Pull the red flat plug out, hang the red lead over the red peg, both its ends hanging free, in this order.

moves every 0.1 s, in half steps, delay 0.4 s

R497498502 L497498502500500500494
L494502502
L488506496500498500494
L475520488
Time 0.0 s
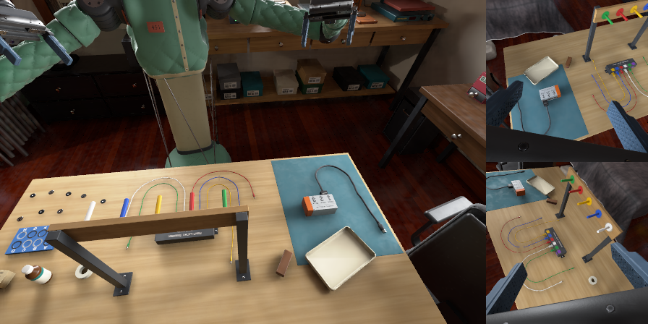C548 R384560381562563453476459412110e261611432 L557566417484564425408517535110e603601556

L460534481501496502494
L444548473501492502500
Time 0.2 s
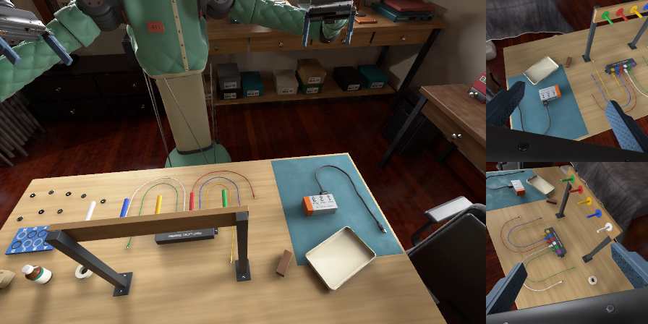C548 R384560381562563453476459412110e261611432 L557566417483564425408517535104e603601555

L433558467502490503495
L426564464501492504500
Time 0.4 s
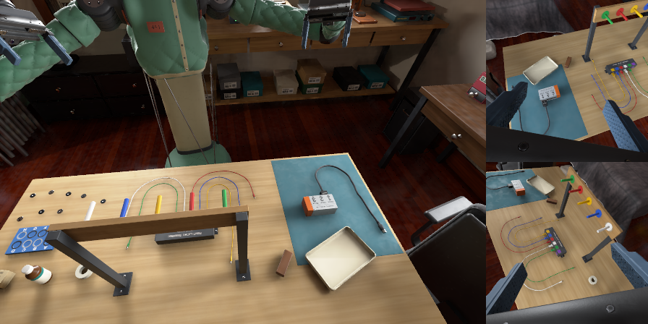C548 R384560381562563453476459412110e261611432 L555568415484564425408517534099e603602554

L422568462501492504494
L422568462501490502500
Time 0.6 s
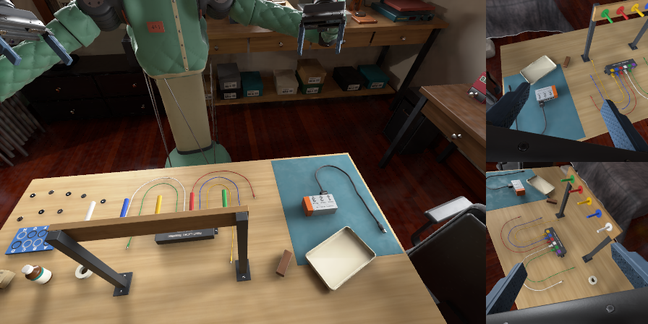C548 R384560381562563454476459412110e261611432 L550573412486565425407516532093e602605550

L423568463501490502495
L425568462502490503500
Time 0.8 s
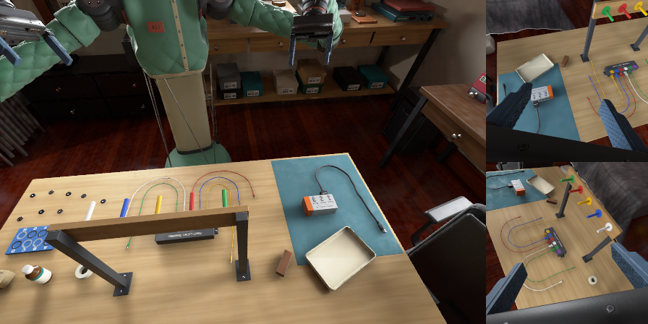C548 R384560381562563454476459412110e262611432 L542580408487565425405514529088e600610544

L425568462502492503494
L425568462502492503500
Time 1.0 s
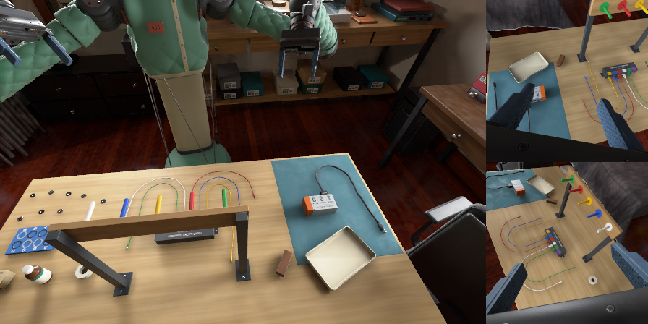C548 R384560381562563454476459412110e261611432 L534588404489565425404513526082e597617536

L425568462501490504495
L425568462501490504500
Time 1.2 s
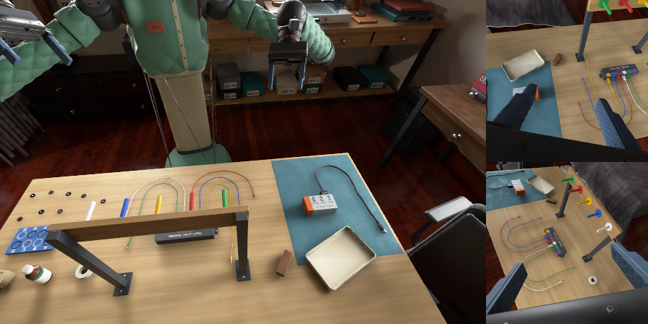C548 R384560381562563454476459412110e261611432 L527595400491566425403512522077e593623530

L426568461502490503494
L428568463501490502500
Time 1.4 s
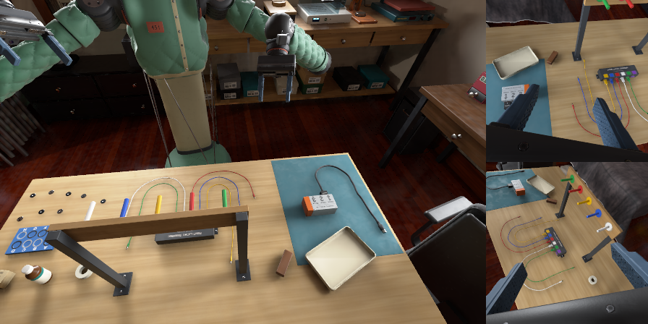C548 R384560381562563454476459412110e261611432 L519602396492566426403511520071e589630523

L425570462501490502494
L426568464501492504500
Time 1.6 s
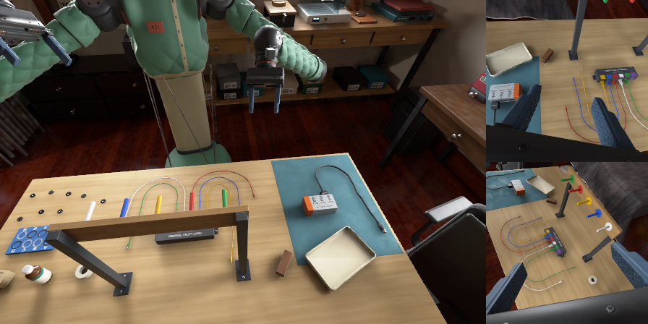C548 R384561381562563454476459412110e261611432 L511610391494567426402509516066e583636516

L426568461501492504495
L428568463502490503500
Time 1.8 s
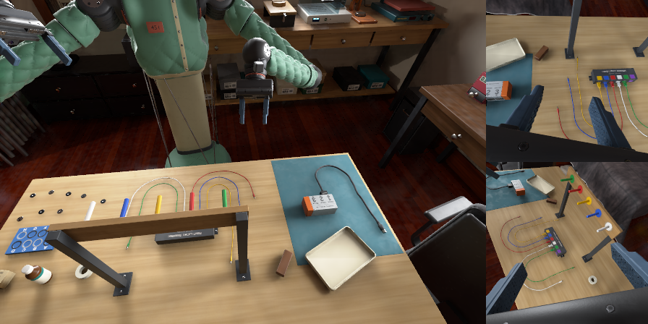C548 R384560381562563454476459412110e261611432 L503617387496567426401508513060e577642510

L428568463502490503494
L428568463502490503500
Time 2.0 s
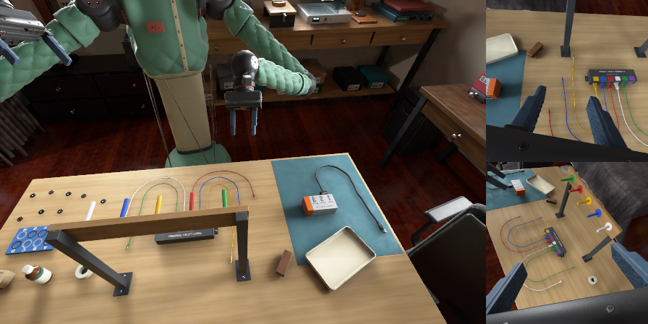C548 R383561381562563454476459412110e261611432 L495625383498567426401507510054e570648505

L429568462501490504495
L426570461500490503500
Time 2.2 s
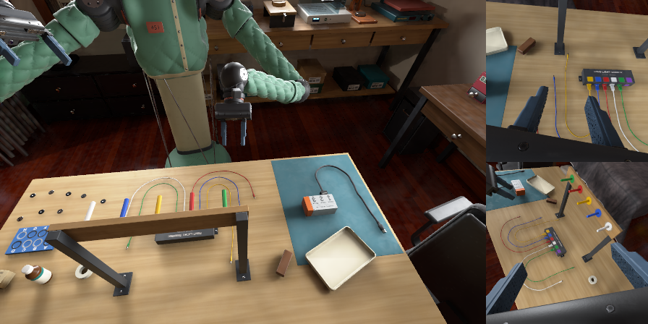C548 R383561381562563454476459412110e261611432 L487632378499568427400506506049e563654500

L428568463501492502494e467494450
L426566464502492503500e510442427
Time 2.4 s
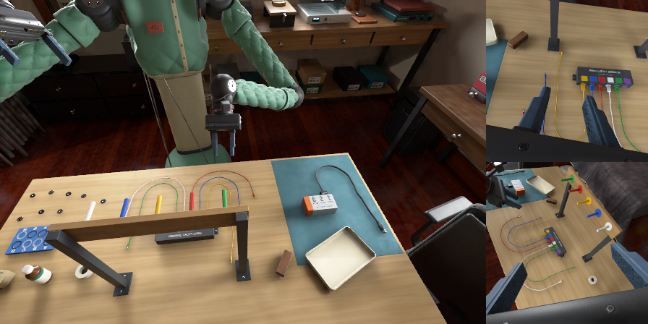C548 R383561381562563454476459412110e261611432 L480640374501569427400505503043e556658496

L433564464501490504495e522416414
L437562466501492504500e509424418
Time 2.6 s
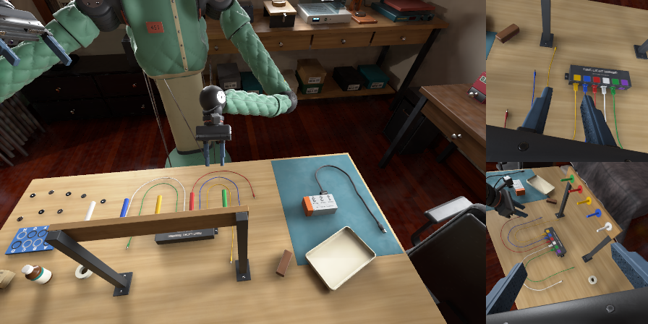C548 R383561381562563454476459412110e261611432 L472647370503569428400503499038e548663493

L448550471502494503494e494440429
L459536480502496503500e488456445
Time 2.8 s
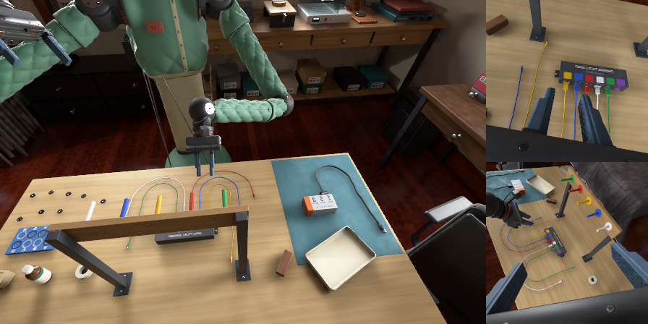C548 R383560381562563454476459412110e262611432 L463655366505570428400503496032e548658486

L474522491501496502500e488476465
L488510496e491488480
